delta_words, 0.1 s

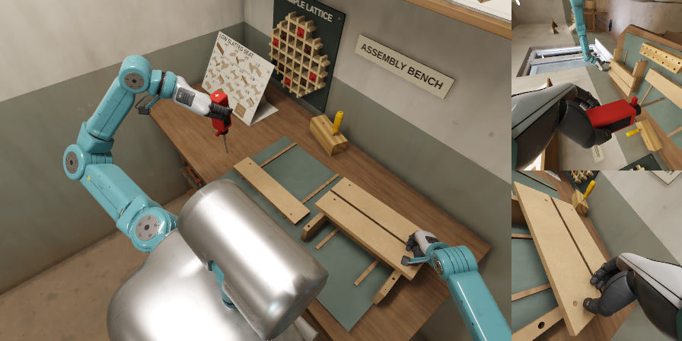R 458 832 372, 0 100 1, 32 -1 95, 28, tips 15 25 124, 23 68 125, 6 68 125. L -101 508 647, 50 61 61, -77 0 64, 36, tips 16 -21 124, 24 -72 126, 6 -71 125. Base. Camera 959, 0 77 64, 100 0 0

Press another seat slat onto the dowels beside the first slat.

R down 19 near 1 tipaway 0 close 1t500500500i500500500m500500500 L right 2 away 1 tipaway 0 close 15t504464487i498520494m499518493 B500500500
